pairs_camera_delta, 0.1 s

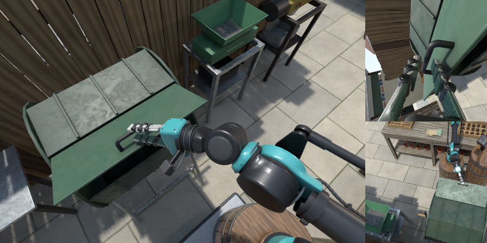R -125 33 518, -84 -4 54, 33 76 56, 24. Camera 1693, -2 -48 -88

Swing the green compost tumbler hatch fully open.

position x=+31 y=+3 z=-15 rotation rx=+1.3 ry=-1.3 rz=+0.4 grip=+18
